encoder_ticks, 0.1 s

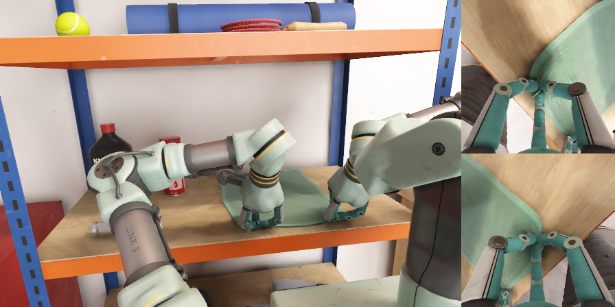R joints 146 30 -118 127 -101 77 66, 439 -120 961, 50 1 -87, -87 -2 -50, 5, tips 0 -12 143, 8 3 141, -11 3 142. L joints 112 25 -75 121 -133 131 50, 434 78 961, 43 1 -90, 90 2 43, 5, tips 0 12 143, 8 -3 141, -10 -3 142. Torso joints 156. Camera -172 209 1300, 96 -12 -26, -13 -99 -4
3706,2392,708,3496,894,2926,2804,5,0,-12,143,8,3,141,-11,3,142,3319,2337,1197,3428,529,3536,2611,5,0,12,143,8,-3,141,-10,-3,142,156

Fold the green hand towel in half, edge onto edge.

3702,2387,709,3496,893,2925,2811,5,0,4,134,-13,-8,126,12,-6,128,3316,2332,1195,3427,527,3535,2615,6,0,-5,133,-13,7,127,13,7,126,156
